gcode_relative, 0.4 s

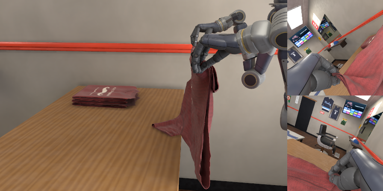R 447 -234 1163, 43 32 -85, 89 2 46, 0, tips 15 41 125, 23 51 126, 2 49 125, -12 47 122, -27 48 109. L 449 369 1163, 45 -30 -84, -70 47 -54, 0, tips 15 -47 124, 23 -57 127, 4 -47 125, -12 -47 122, -27 -49 110. Base. Camera 494 1149 1309, 14 -95 -28, -99 -14 0

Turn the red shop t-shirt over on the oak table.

T1 G91 G1 X0.2 Y-0.2 Z29.7
T2 G91 G1 X-0.8 Y0.3 Z29.8
